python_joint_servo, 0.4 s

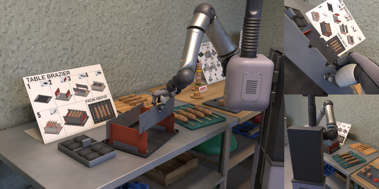R joints 149 -9 47 122 -80 -60 138, 402 20 151, 8 -9 -99, 85 -52 12, 0, tips 13 34 104, 21 42 106, 5 44 105, -8 36 47. Torso joints 786. Base. Camera 375 1358 641, 7 -95 -30, -100 -8 2
arm.servo_j([2.607, -0.160, 0.824, 2.127, -1.401, -1.052, 2.415])
arm.gripper.move(0.000)
arm.move_thumb(0.013, 0.034, 0.104)
arm.move_index(0.021, 0.042, 0.106)
arm.move_middle(0.005, 0.044, 0.105)
arm.move_ring(-0.008, 0.036, 0.047)
torso.move(0.786)
base.move(0.000, 0.000, 0.000)

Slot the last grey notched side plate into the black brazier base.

arm.servo_j([2.566, -0.180, 0.814, 2.125, -1.441, -1.053, 2.464])
arm.move_thumb(0.020, 0.065, 0.086)
arm.move_index(0.015, 0.024, 0.097)
arm.move_middle(0.003, 0.027, 0.094)
